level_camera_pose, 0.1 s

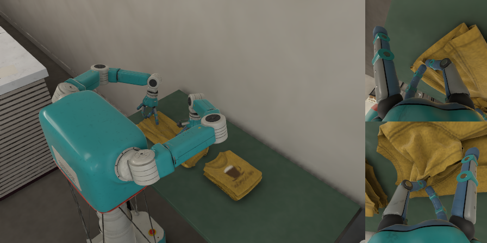R 46 1083 1071, -5 97 -24, 26 24 93, 2, tips 0 -9 122, 88 0 116, 0 7 121, -86 0 117. L -204 1098 1270, -25 94 -23, 70 34 63, 2, tips 0 8 121, 87 0 116, 0 -8 122, -86 0 116. Base. Camera 1929, -1 67 74, 100 1 0
R512771518495597476526524593002t500500500i500500500m500500500r500500500 L449775567475594477570534563002t500500500i500500500m500500500r500500500 B500500500

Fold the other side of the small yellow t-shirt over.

R512771518495597476526524593033t500485501i508500494m500517502r492500493 L450775568476594477570533563032t500516503i506500495m500485501r490500492
